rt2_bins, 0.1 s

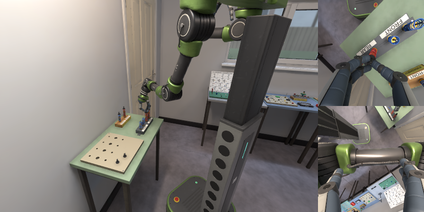R 251 -232 1642, 0 0 -100, 100 0 0, 126, tips 0 -75 146, 12 74 147, -12 74 147. L 574 153 956, -4 -15 -99, 17 97 -16, 0, tips 0 8 144, 12 -10 147, -12 -5 145. Base. Camera -365 775 1537, 70 -57 -43, -63 -78 2

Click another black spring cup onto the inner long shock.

0 128 128 128 128 128 128 0 128 128 128 128 128 128 128 128 128 128 128 128 128 128 128 255 128 128 128 128 127 128 128 128 128 128 128 128
